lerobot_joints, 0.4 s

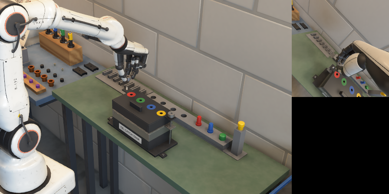R joints 5 -3 121 7 27 -27, 604 -2 197, 4 0 -100, 100 7 4, 14, tips 22 51 176, 34 85 178, 9 86 177, -14 61 80, -32 60 72. Torso joints 505. Base. Camera -577 -896 1059, 69 47 -54, 57 -82 2
{"j1.pos": 4.8, "j2.pos": -2.7, "j3.pos": 120.8, "j4.pos": 7.3, "j5.pos": 27.1, "j6.pos": -26.8, "grip.pos": 10, "thumb_x.pos": 21.7, "thumb_y.pos": 50.5, "thumb_z.pos": 175.6, "index_x.pos": 34.0, "index_y.pos": 84.9, "index_z.pos": 177.7, "middle_x.pos": 9.1, "middle_y.pos": 86.3, "middle_z.pos": 177.2, "ring_x.pos": -14.3, "ring_y.pos": 60.6, "ring_z.pos": 79.5, "little_x.pos": -31.6, "little_y.pos": 59.8, "little_z.pos": 72.0, "t1.pos": 505.2, "forward.pos": 0.0, "left.pos": 0.0, "turn_left.pos": 0.0}

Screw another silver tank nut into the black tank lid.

{"j1.pos": 4.1, "j2.pos": -1.7, "j3.pos": 122.4, "j4.pos": 6.5, "j5.pos": 24.0, "j6.pos": -23.2, "grip.pos": 0, "thumb_x.pos": 23.3, "thumb_y.pos": 70.2, "thumb_z.pos": 168.7, "index_x.pos": 31.8, "index_y.pos": 74.7, "index_z.pos": 174.4, "middle_x.pos": 8.7, "middle_y.pos": 75.5, "middle_z.pos": 172.5, "ring_x.pos": -14.8, "ring_y.pos": 60.5, "ring_z.pos": 80.1, "little_x.pos": -31.1, "little_y.pos": 59.8, "little_z.pos": 71.8, "t1.pos": 505.2, "forward.pos": 0.2, "left.pos": 0.2, "turn_left.pos": 0.0}
